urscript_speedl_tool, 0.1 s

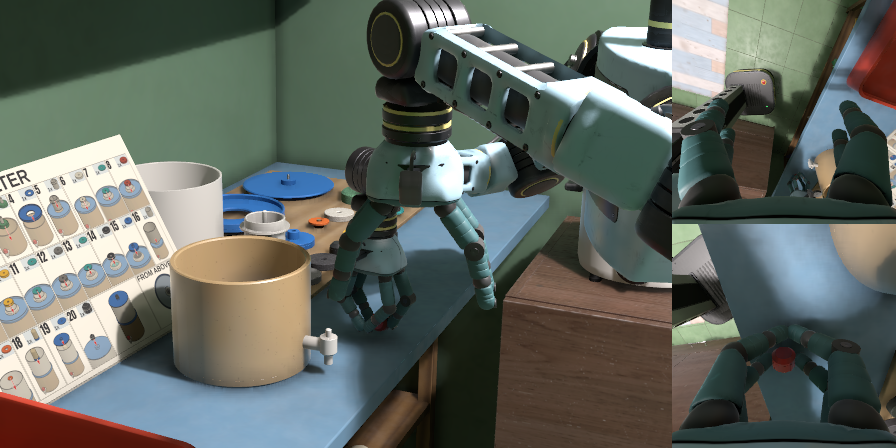R 59 606 1395, 0 100 -2, -84 1 54, 0, tips 18 -2 128, 19 11 128, -19 18 130, -19 -19 131. L 71 344 876, 0 100 0, -99 0 13, 112, tips 18 66 131, 19 -66 131, -19 -66 131, -19 66 131. Base. Camera 640, 0 31 95, 100 -1 0

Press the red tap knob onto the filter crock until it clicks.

speedl(in_tool([-0.011, 0.033, -0.010, -0.06, 0.71, 0.05]), a=5) # right
rq_move(255) # right
set_thumb([0.000, 0.000, 0.000]) # right
set_index([0.000, 0.000, 0.000]) # right
set_middle([0.000, 0.000, 0.000]) # right
set_ring([0.000, 0.000, 0.000]) # right
speedl(in_tool([-0.002, -0.003, -0.001, 0.00, 0.00, 0.00]), a=5) # left
rq_move(0) # left
set_thumb([0.000, 0.000, 0.000]) # left
set_index([0.000, 0.000, 0.000]) # left
set_middle([0.000, 0.000, 0.000]) # left
set_ring([0.000, 0.000, 0.000]) # left
set_base([0.000, 0.000, 0.00])
